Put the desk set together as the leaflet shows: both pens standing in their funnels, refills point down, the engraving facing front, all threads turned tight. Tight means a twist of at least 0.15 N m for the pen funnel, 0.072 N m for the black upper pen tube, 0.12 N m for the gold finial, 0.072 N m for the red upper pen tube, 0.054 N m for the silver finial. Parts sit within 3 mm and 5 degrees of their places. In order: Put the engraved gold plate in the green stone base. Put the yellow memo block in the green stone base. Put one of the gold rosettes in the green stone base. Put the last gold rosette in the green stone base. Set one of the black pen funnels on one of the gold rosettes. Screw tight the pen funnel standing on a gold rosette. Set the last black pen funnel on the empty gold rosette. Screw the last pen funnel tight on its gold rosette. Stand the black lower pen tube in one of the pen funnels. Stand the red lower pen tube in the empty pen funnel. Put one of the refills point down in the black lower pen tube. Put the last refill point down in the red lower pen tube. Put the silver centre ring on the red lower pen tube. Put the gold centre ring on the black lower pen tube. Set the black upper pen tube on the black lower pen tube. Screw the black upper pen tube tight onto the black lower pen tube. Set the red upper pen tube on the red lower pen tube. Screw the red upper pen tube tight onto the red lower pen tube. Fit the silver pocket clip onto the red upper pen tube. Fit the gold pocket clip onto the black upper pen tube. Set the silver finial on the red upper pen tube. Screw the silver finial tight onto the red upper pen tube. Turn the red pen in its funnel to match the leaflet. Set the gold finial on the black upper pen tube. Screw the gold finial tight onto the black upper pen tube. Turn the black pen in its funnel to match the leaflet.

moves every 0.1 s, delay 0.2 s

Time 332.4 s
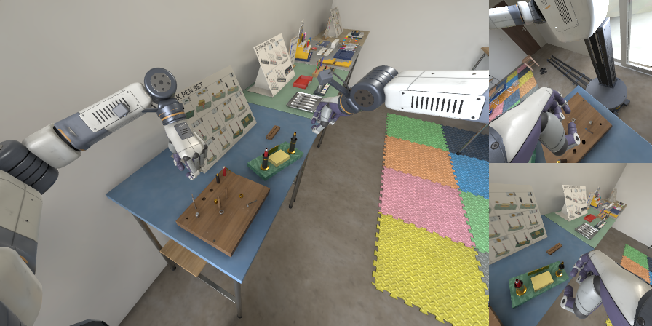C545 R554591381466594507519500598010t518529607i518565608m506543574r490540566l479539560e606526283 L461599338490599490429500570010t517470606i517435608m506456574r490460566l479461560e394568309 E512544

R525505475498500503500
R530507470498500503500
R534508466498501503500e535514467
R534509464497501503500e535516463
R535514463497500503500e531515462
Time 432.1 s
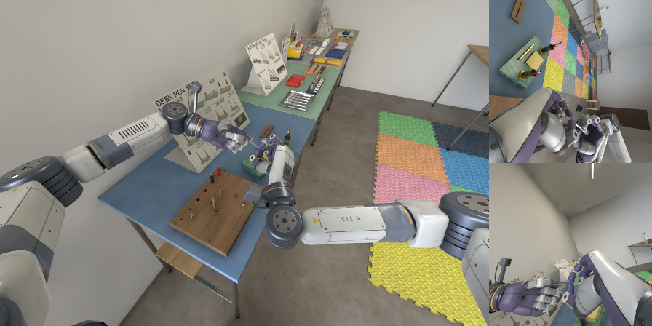C545 R509585349450523583562443553000t518536605i519552607m506544564r490541557l478541552e599580290 L503585356573490432440442445000t518466606i519446608m507456567r490458559l478460554e400579310 E512544

Lt500501500
Lm500500505r500501503l501501504
Rr499502499 Lr500500502l501500502
Lm500498503
Lr500500501
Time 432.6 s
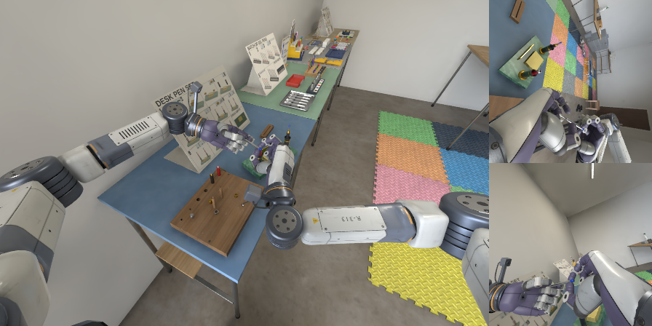C545 R509585349450523583562443553000t517536606i519552607m506545563r490542556l478542551e599580290 L503585356573490432440442445010t518471606i518435608m507458572r490460564l479461559e400579310 E512544

hold
R501500499 L499500501
R506500494499500500500 L492501507
R512500491498499499500e513495493 L485502514
R510500497494496497500e517487493 L485503518503501502500
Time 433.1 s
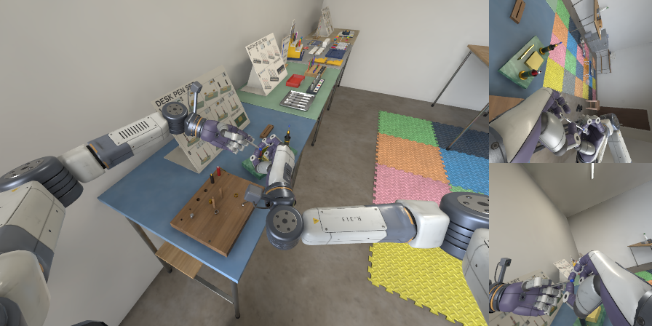C545 R510585348450524583562443554000t517536606i519552607m506545563r490543556l478542551e600580290 L502585357573490432440442445010t518471606i518435608m507456574r490460566l479461559e401579310 E512544

R505500507490493494500e517478495 L489503517508503503500
R502501514487491492500 L493503516512505505500
R502501517486490491500 L496503516514506506500
R502501517486490490500 L498502515515507506500
R502501517487490489500e511466497 L498502514516507506500
